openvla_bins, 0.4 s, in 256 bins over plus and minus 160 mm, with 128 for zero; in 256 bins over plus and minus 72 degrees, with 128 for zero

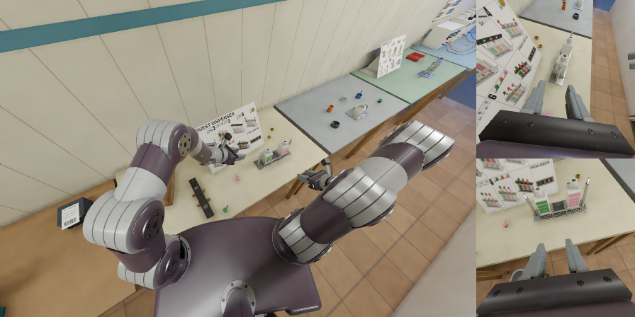R 322 80 777, -34 -13 93, 89 -38 26, 38. L 8 -24 792, 61 -6 79, 63 64 -44, 40. Base. Camera 1712, 0 -57 -82

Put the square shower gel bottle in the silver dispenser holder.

127 128 128 128 128 128 104 52 130 136 128 121 117 110 128 128 128
